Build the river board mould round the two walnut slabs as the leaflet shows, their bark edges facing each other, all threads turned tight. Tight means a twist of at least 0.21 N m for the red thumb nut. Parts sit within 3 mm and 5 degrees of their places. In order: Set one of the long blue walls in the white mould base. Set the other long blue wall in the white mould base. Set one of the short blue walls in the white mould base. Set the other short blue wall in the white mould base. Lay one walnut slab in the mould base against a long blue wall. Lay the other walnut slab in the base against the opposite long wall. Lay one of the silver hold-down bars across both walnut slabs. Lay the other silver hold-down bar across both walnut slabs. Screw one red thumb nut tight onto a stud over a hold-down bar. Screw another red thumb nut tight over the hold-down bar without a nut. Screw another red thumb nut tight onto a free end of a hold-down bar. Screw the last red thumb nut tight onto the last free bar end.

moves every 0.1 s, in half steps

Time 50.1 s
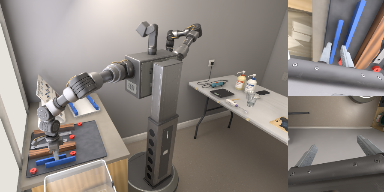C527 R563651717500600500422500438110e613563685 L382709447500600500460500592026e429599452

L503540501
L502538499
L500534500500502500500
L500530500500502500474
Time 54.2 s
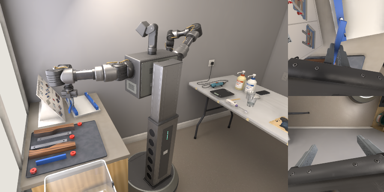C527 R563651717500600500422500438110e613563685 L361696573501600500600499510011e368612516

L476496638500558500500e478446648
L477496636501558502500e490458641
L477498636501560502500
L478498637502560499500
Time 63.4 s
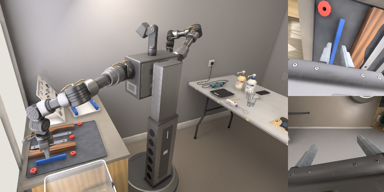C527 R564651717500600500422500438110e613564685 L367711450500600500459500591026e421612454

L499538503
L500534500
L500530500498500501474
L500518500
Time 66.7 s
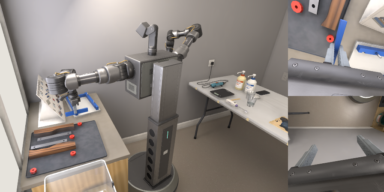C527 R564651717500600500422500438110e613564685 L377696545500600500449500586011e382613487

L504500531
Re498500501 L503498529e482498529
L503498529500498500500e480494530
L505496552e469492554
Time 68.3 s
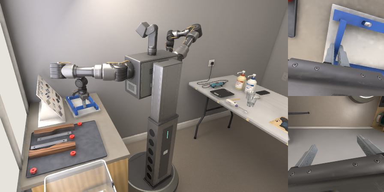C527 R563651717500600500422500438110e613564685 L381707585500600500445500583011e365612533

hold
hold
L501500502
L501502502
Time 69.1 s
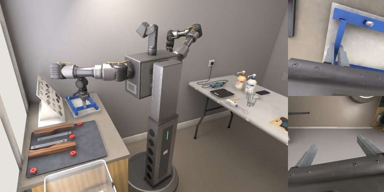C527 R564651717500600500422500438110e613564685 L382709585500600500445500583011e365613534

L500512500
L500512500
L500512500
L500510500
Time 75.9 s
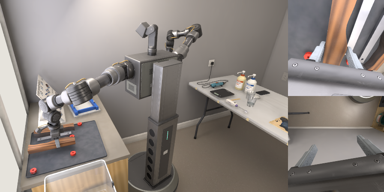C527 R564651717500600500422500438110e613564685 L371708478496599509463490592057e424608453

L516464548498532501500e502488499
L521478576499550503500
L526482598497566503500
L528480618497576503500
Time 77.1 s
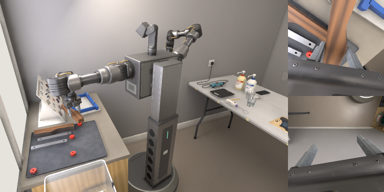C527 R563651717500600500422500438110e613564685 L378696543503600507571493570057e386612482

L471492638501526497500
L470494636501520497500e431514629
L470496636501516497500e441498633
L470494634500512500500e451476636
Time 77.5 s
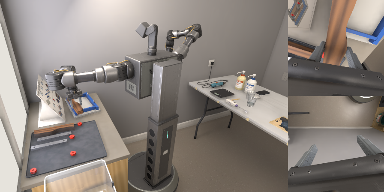C527 R563651717500600500422500438110e613564685 L372695570506600506581492558057e371615508

L470494634500508500500e462460637
Re500500500 L470494625500506500500e475454632
L471496612501504497500e488452622
L476500588
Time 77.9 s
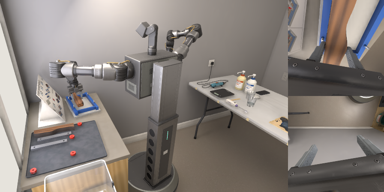C527 R564651717500600500422500438110e613564685 L366695595508600505583491554057e366607535

L481506564
L490526539
L494546522
L497554508500500500500
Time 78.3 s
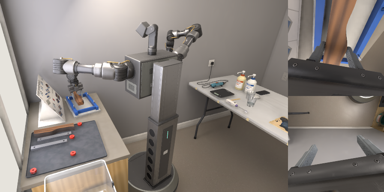C527 R564651717500600500422500438110e613564685 L364700605508600505583490554057e365608545

L499548503
L500528500
L502510499
hold
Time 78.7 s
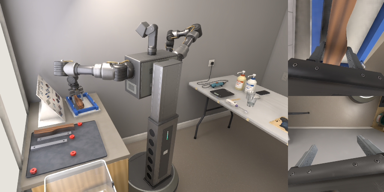C527 R563651717500600500422500438110e613564685 L363707605508600505583490554057e365612547

L502498499
hold
hold
hold
L501500497
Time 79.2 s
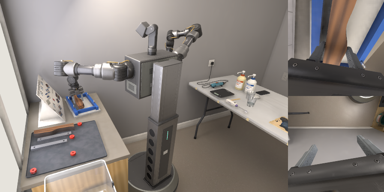C527 R563651717500600500422500438110e613564685 L364707605508600505583490554057e365612547

L502502495
L501506497
L501510497
L500512500
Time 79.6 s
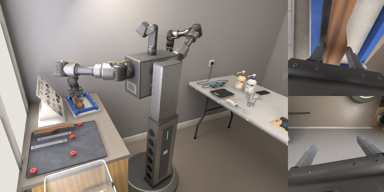C527 R563651717500600500422500438110e613564685 L364708605508600505583490554057e365613546

L500510500
L500510500
L500510500
L500510500
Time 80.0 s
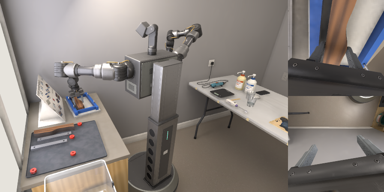C527 R564651717500600500422500438110e613564685 L364711605508600505583490554057e365615547

L500510500
L500510500
L500510500
L500510500
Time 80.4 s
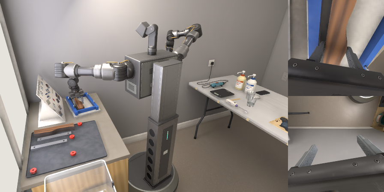C527 R563651717500600500422500438110e613564685 L364713605508600505583490554057e366616547

L500510500
L502510499
L502510499
hold
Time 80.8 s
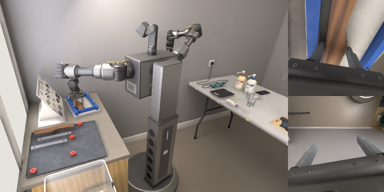C527 R563651717500600500422500438110e613564685 L364715605508600505583490554057e366617548

L500502500
hold
hold
L500498500
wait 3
L500500500500500500510
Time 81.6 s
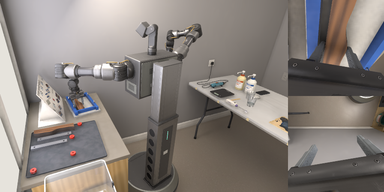C527 R563651717500600500422500438110e613564685 L364715605508600505583490554057e366617548

L500500500500500500506
hold
hold
hold
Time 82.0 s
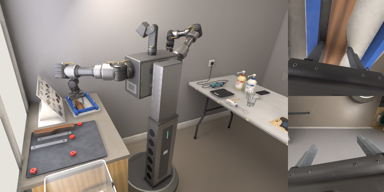C527 R564651717500600500422500438110e613564685 L364715605508600505583490554063e366617548

hold
L500498500498500505500
L500494500488500518500
L498488501480500530500
L498484501476500536500
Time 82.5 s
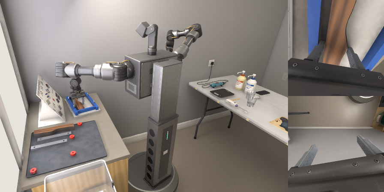C527 R563651717500600500422500438110e613564685 L364714605498600499584502555063e366616553

L497484497479500533500
L491490493
L482498488
L478502483
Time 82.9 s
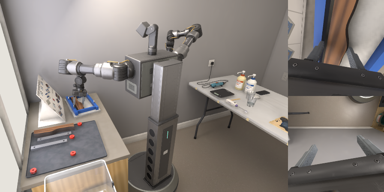C527 R564651718500600500422500438110e613564685 L362712604484598490582519554064e367614559

L480502484
L490502491498500501500
L497494497
L501470502
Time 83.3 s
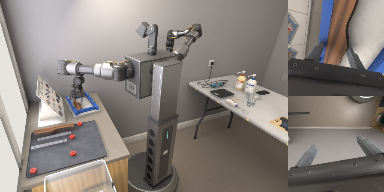C527 R564651717500600500422500438110e613564685 L360712602484598489582520554063e367614558

Re502500499 L503446501500498500507e500456496
L504434494502496499500e501436491
L505440481502492499500e500438480
L505462465502486499500
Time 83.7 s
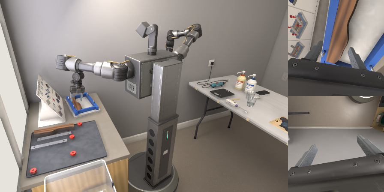C527 R564651717500600500422500438110e613564685 L360701601484598490581519556070e367604555

L503484445504476498500
L499500416506462498500
L495506389508450499500
L493508370507442497500
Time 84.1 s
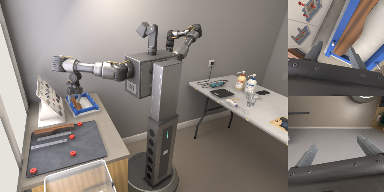C527 R563651718500600500422500438110e613564685 L360699586487599490566516574070e366604539

L489510361507438497500
L483510362506438498500
L474512361506436498500
L465514365505436496500
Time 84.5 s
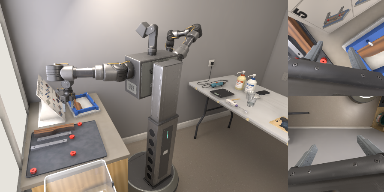C527 R564651717500600500422500438110e613564685 L357701559493599490529511595070e370609511

L457518366503436497500
L450520371501438497500
L446520377501438497500
L444520387499442498500
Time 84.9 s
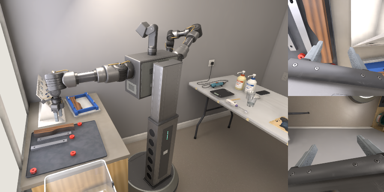C527 R564651717500600500422500438110e613564685 L348705533500600491487509599070e378613493

L450520402499450498500
L461514428499464498500
L474510453500478500500
L487504479498490501500
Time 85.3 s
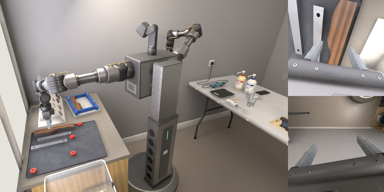C527 R563651717500600500422500438110e613564685 L340708518504600492461509592070e380614490

hold
hold
hold
L500516500
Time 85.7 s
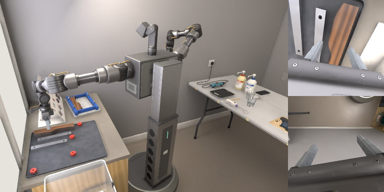C527 R564651717500600500422500438110e613564685 L339708517504600491460510591070e380614490

L500530500
L500538500
L500536500
L500532500
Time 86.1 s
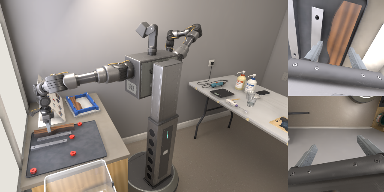C527 R563651717500600500422500438110e613564685 L339715517504600491460510591070e378615492

L502528499500500500460
L500518500500500500460
L500508500500500500460
L498500501503500501460
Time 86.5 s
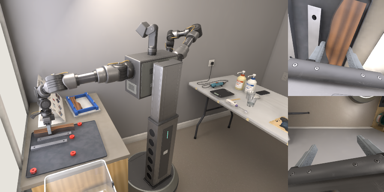C527 R564651717500600500422500438110e613564685 L339719517504599491460510591057e378616494

L500496500501500502490
L500476500500500500490
L501452502500500500490
L505430507
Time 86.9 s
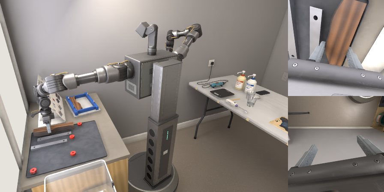C527 R563651717500600500422500438110e613564685 L339715517504600491460510591057e379615492

L515426511
L529440523500500500500
L545464535
L565478557501502502500
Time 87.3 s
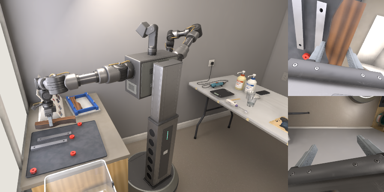C527 R564651717500600500422500438110e613564685 L344703521503600491460509591057e382614487

L584480575
L593478591501506502500
L596478599503508501500
L592480611503514501500
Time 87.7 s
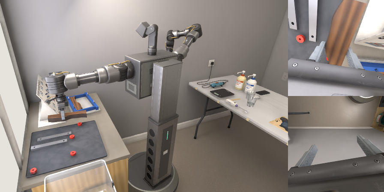C527 R564651717500600500422500438110e613564685 L361699537500600492462508592057e380613490

Re500498500 L587482615502518499500e453478585
L574486625502524499500e447466611
L561486630502528499500e448452635
L544488636500538500500e456450658
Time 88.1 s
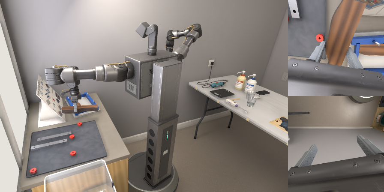C527 R563651717500600500422500438110e613564685 L376697561498600493476506597057e370608510

L527488643500548500500e467454664
L508492644500560500500
L494494646499570498500
L482496642499576498500
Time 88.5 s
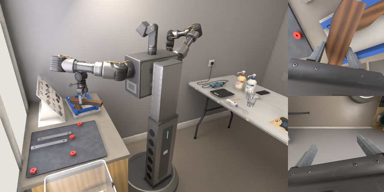C527 R564651717500600500422500438110e613563685 L378695588495600493515508599057e366601541

L472496640499580498500e515486628
L467496633497584499500e521488623
L463496624497580499500e528486612
L467500598497566499500e526492587
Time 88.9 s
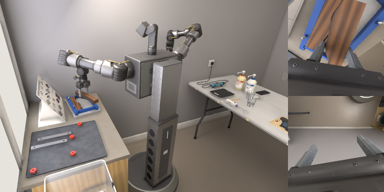C527 R563651717500600500422500438110e613563685 L372695615493600494565509576057e369599565

L472506573498552501500
L480524545498534501500
L487544527500520500500e506538530
L494556511500510500500
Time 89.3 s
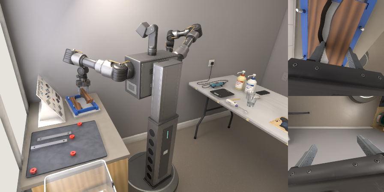C527 R564651717500600500422500438110e613563685 L368699626492600494583510556057e373602576

L497550503
L499530498
L501510497
hold
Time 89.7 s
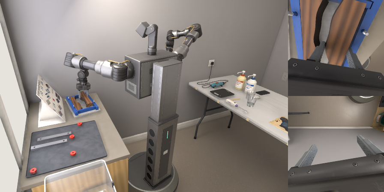C527 R563651717500600500422500438110e613563685 L368707626492600495584510554057e373607577

hold
L500498500
hold
L499502498
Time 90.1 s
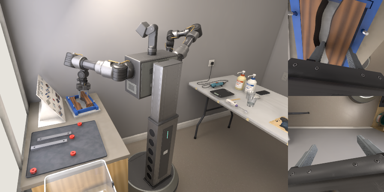C527 R563651717500600500422500438110e613563685 L368707626492600495583510554057e373607577

L499504498
L499508498
L499510498
L502512499
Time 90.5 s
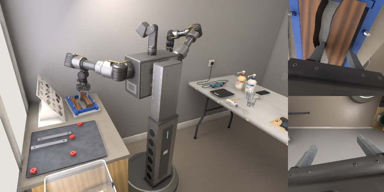C527 R564651717500600500422500438110e613563685 L368708626492600495583510554057e373608577

L500510500
L500510500
L500510500
L502510499
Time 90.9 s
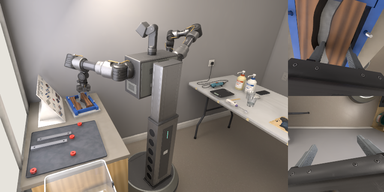C527 R564651717500600500422500438110e613563685 L368711626492600495583510554057e373610578

L500510500
L499510498
L500510500
L502510499
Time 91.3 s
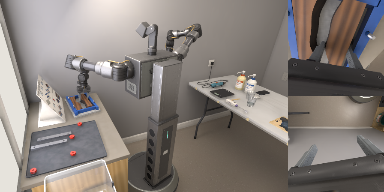C527 R563651717500600500422500438110e613563685 L367713626492600495583510554057e373611578

L502510499
L500510500
L500508500
hold
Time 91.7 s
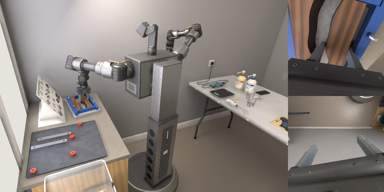C527 R564651717500600500422500438110e613563685 L367715626492600495583510554057e373613579

hold
L501504497500498500510
L501504497500498500506
hold
